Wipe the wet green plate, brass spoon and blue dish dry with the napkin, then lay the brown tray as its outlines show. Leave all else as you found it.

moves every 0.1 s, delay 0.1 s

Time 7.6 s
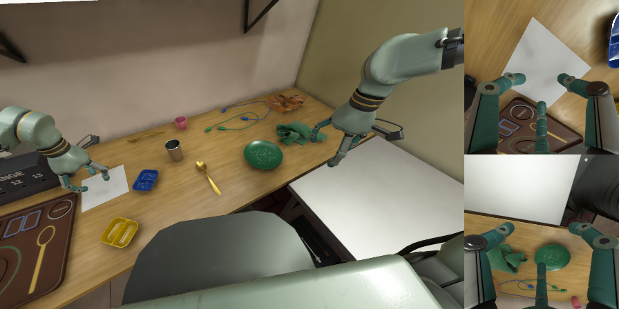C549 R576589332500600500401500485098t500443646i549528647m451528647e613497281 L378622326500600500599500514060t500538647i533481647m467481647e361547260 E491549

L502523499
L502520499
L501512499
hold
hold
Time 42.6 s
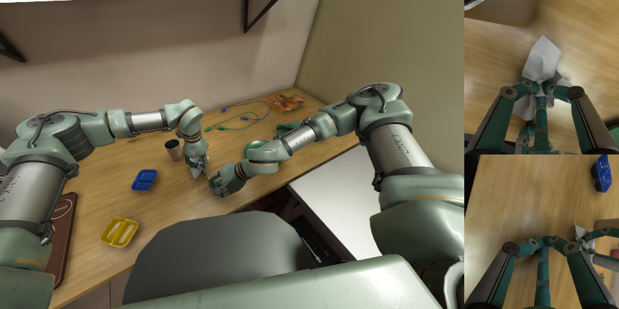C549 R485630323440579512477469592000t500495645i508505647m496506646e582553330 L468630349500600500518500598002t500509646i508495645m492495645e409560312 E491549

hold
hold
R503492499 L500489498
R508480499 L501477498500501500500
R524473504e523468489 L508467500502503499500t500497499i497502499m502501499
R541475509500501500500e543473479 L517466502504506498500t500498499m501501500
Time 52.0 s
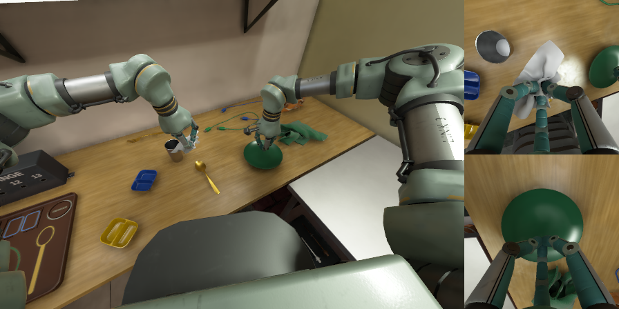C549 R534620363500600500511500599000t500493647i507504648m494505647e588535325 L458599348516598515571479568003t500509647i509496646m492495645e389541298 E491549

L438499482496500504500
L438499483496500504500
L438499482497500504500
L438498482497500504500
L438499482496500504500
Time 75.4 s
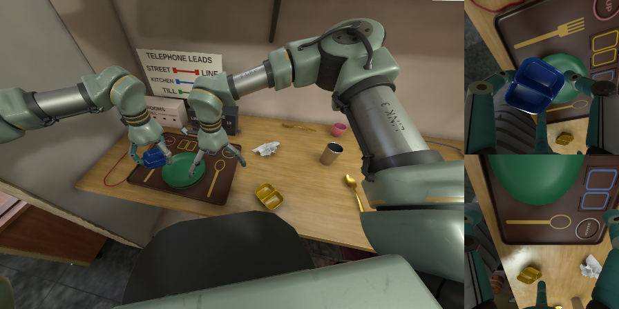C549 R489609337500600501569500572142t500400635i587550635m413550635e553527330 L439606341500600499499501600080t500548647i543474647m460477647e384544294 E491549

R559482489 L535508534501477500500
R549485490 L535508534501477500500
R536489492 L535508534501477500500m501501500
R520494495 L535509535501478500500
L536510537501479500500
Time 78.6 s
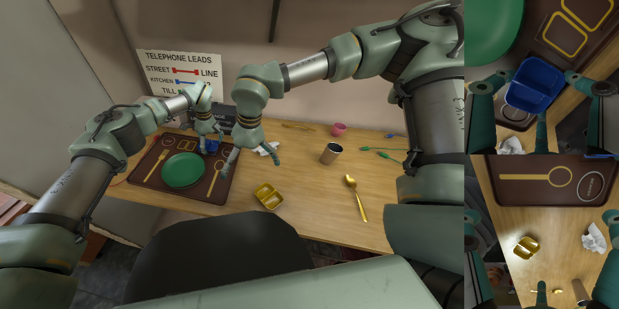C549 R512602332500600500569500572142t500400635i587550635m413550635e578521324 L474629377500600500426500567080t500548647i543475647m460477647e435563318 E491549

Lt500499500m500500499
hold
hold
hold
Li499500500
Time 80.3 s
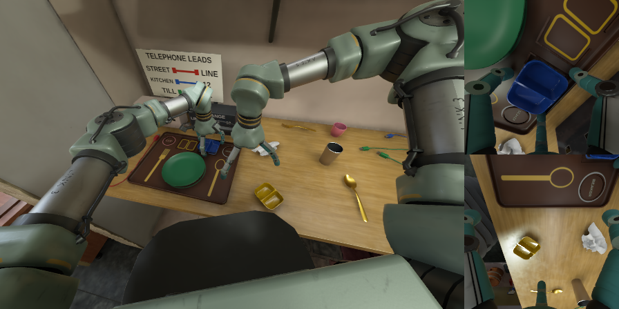C549 R512602333500600500569500572142t500400635i587550635m413550635e578521324 L474630377500600500426500567103t500558647i550471647m447469647e435563318 E491549

Lt500497500i498502500m501502500
Lt500493500i493505500m507505501
Lt500490500i489507500m511507501
hold
Rt500503502i498499502m503499501 Lt500493499i493504499m508504500
Rt500508506i493496506m507496505
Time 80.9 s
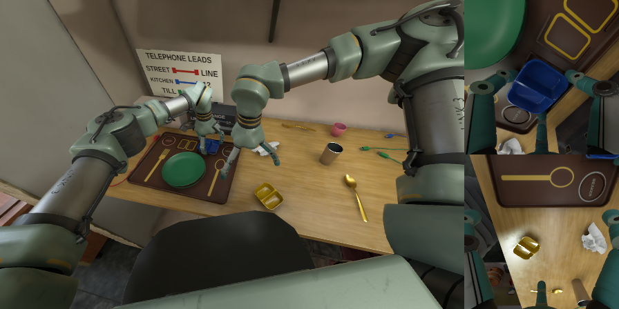C549 R512602332500600500569500572142t500400635i587550635m413550635e578521324 L474630377500600500426500567084t500549647i541477647m454474647e435563318 E491549

Rt500514510i488493510m512493509
Rt500516510i486492510m513492510 Lt500490499i491506498m511506498
Li490506498m511506498
Rt500505503i494497504 Lt500490499i490506498m511506498
Rt500501501 Lt500494500m511505499
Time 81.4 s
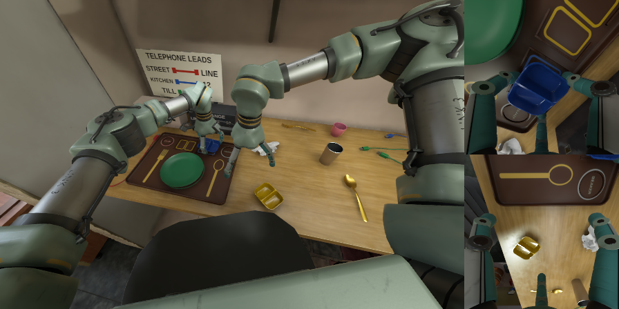C549 R512602332500600500569500572142t500418646i573542645m427542645e578521324 L474630377500600500426500567075t500543646i538478646m457475647e435563318 E491549

Li490505499
hold
R501499499t500504499i496498500m504498500 L500496498t500502500i501499500m500499500
R508499501t500512500i489494500m511494500 L502486496i503499500m498499500
R517499503 L506475492500501500500i502499500m499500500
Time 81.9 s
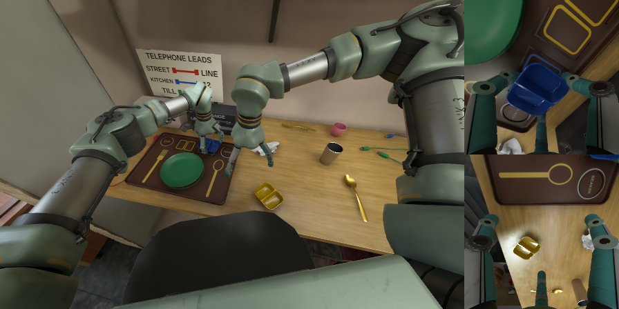C549 R512602333500600500569500572142t500419647i571541647m429541647e578521324 L474630377500600500426500567075t500543646i538478646m458475647e435563318 E491549

R528500506t500510500i490494500m510494500 L517471481500507500500t500499500i499500500m500501500
R537500508t500507500i490494500m510494500 L530475468500513500500t500499500m501500500
R543501510t500506500i490494500m510494500 L539483459499515500500t500501500i500499500m499499500
R545501511t500505500i490494500m510494500 L542490455499514500500t500503500i502499500m498498500
R545501511t500506500i490494500m510494500 L544496454499514500500t500504500i503498500m496498500
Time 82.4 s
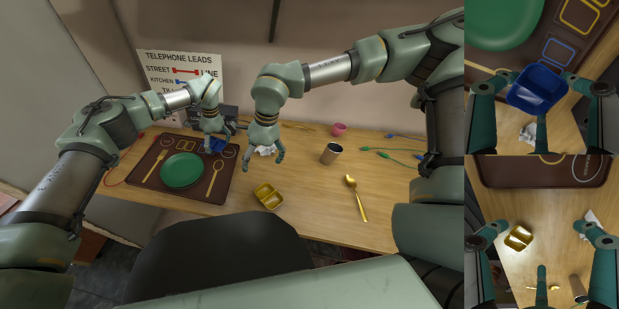C549 R525603336500600500569500572111t500434647i554531647m446531647e590522320 L483620368500600500435499576078t500544646i539477646m457474647e433557318 E491549

R544501511t500507500i490494500m510494500 L544498454500515499500t500513500i511494500m490495500
R544501511t500508500i491495500m509495500 L544499454500515499500t500513500i511494500m490495500
R544501511t500509500i496498500m504498500 L543499454500515499500
R545500511t500509500i497498500m503498500 L543499454500515500500m498499500e528504502
R545500511t500509500 L543499454499516500500m502501500e530505501
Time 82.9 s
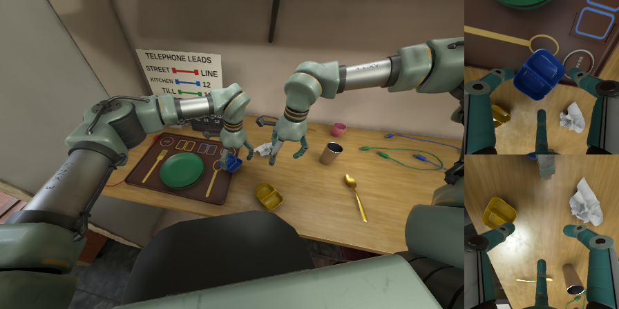C549 R546604341500600500569500572084t500445647i541524647m459524647e606525311 L504619347500600500454500589103t500558646i550471647m446469647e439557319 E491549

R544501511t500499500i496497500m504497500e526513482 L543498454499516500500t500501500e534505500
R544501511t500504499i489494498m511494498e524515483 L543499454499515500500
R544500511i497499500m503499500e523516483 L543498455500515500500
R544500511t500509499i494497499m506497499e521518484 L541499456500515499500
R544501511t500501500i506503501m494503501e518515485 L534499463500512499500
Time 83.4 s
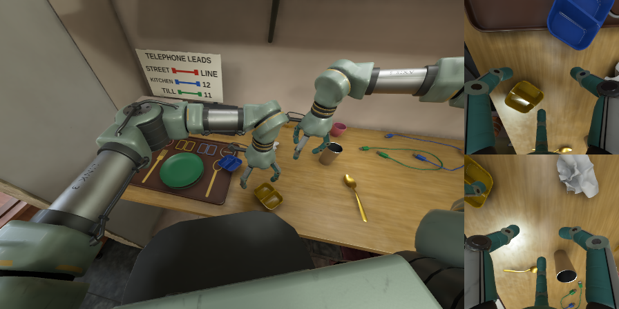C549 R566605347500600500569500572068t500453646i534520646m466520646e618531302 L524619326499600500477500597104t500560646i551470646m448470647e454558319 E491549

R544501511 L525499472500509499500
R544501511 L514499485500505500500
R544500511m497502500e512513488
R542500510i501501500
R539501509
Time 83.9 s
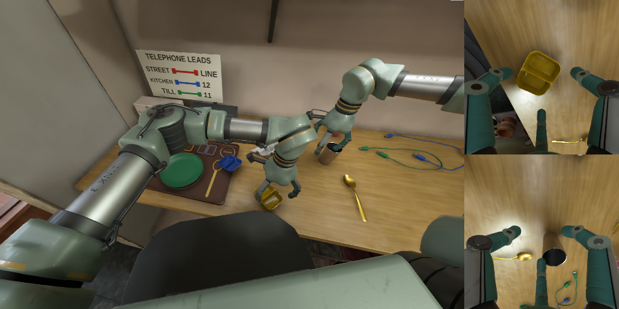C549 R589606353500600500569500572075t500454646i539522647m460523647e627538293 L534619315500600500491500600104t500560646i551470646m448470647e464558317 E491549

R531500507 L499498499
R522499505
R512498502
hold
hold
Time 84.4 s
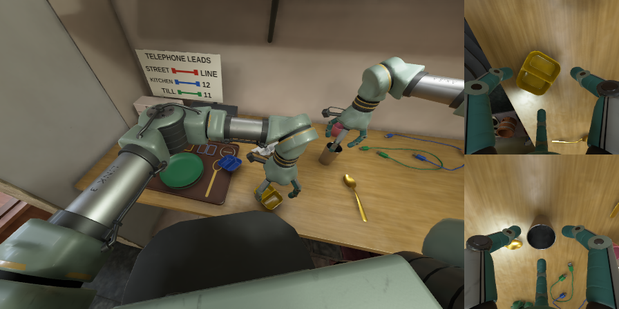C549 R601606356500600500569500572076t500454646i540523647m460523647e628539291 L534619315500600500490500600104t500560646i551470646m448470647e464558317 E491549

hold
hold
hold
R498498499
hold
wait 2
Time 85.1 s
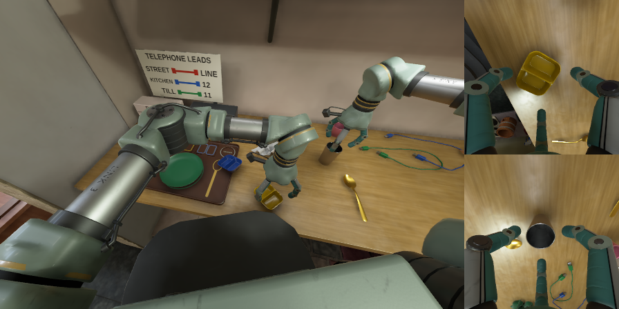C549 R601606356500600500569500572076t500454646i540523647m460523647e628539291 L534619315500600500490500600104t500560646i551470646m448470647e464558317 E491549

R499507498
R499517498
R499526498
R499529498
R499527498
R499523498
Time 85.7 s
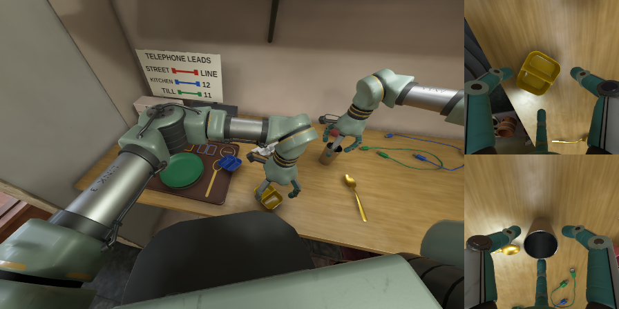C549 R601616356500600500569500572076t500454646i540523647m460523647e628543293 L534619315500600500490500600104t500560646i551470646m448470647e464558317 E491549

R499517499
R499512499
hold
R499501499
hold
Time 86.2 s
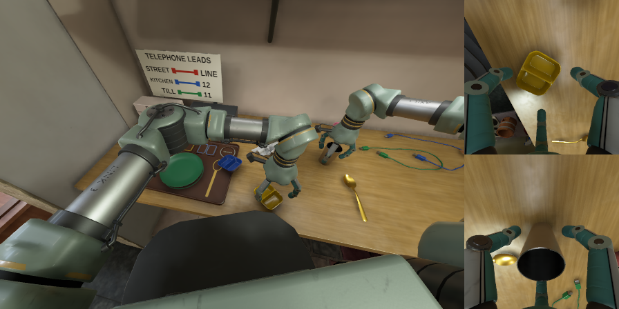C549 R600623356500600500569500572076t500454646i540523647m460523647e628546293 L534619315500600500490500600104t500560646i551470646m448470647e464558317 E491549

Rt500504498i496498497m504498498
Rt500510493i489494488m510494489
Rt500512488i490494487m510494488
Rt500510492i498499499m503498499
Rt500505499i497498501m504498500
Rt500499501i498499497m503499496
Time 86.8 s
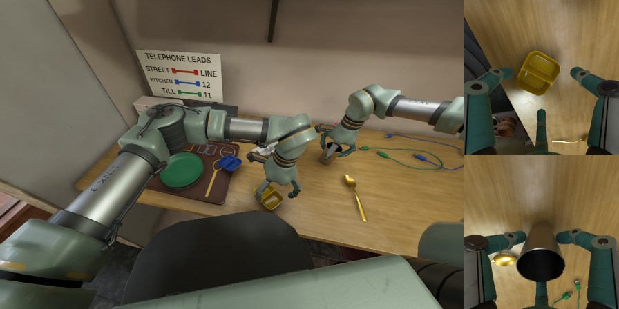C549 R600623356500600500569500572053t500466636i530517636m470517637e628546293 L534619315500600500490500600104t500560646i551470646m448470647e464558317 E491549

Rt500499499i497498494m502499494
Ri503502500m496502501
Rt500500501i500500502m501500502
Rt500503502i494497499m507496499
Rt500507498i489494494m512493494
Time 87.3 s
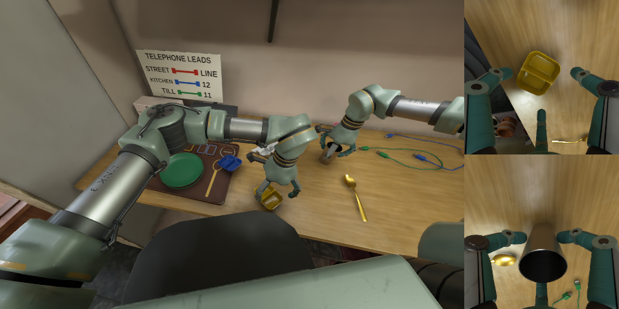C549 R600623356500600500569500572054t500466637i530517637m469518638e628546293 L534619315500600500490500600104t500560646i551470646m448470647e464558317 E491549

hold
hold
Ri492497497m508496496
hold
hold
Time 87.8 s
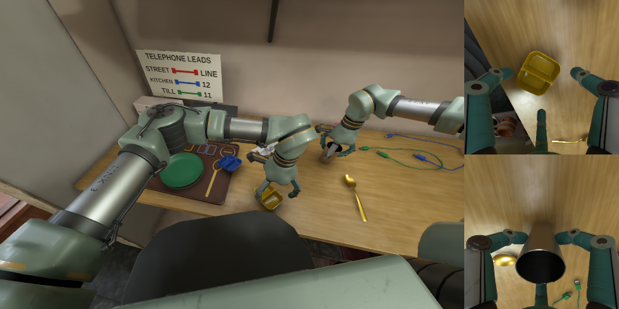C549 R600623356500600500569500572048t500468636i528515635m472515636e628546293 L534619315500600500490500600104t500560646i551470646m448470647e464558317 E491549

Rt500505498
hold
R499496498 L497498498
R499485499 L487495497
R497472499 L473492495
R488460500 L458488493
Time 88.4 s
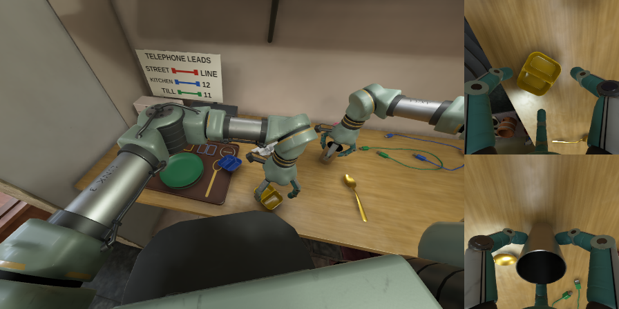C549 R600621356500600500569500572048t500468636i528515635m472515635e628544293 L532618315500600500490500600104t500560646i551470646m448470647e460557318 E491549

R475457501 L447486491
R459465504 L441484490
R448478505 L440484490
R441489506e472487531 L440483490
R439495506 L441484490
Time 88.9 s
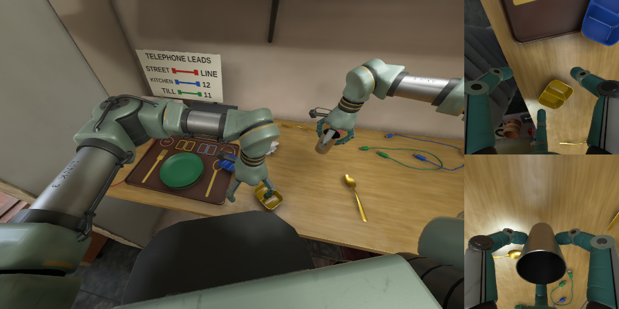C549 R585607358501600500569499572048t500468636i528515635m472515635e622537300 L508612311500600500490500600104t500560646i551470646m448470647e435553319 E491549

R438498506 L441483490
R438499506 L441484490
R438499506 L441484490
R438498506t500504499i493497498m509497497 L443485490
R438498506 L453487492
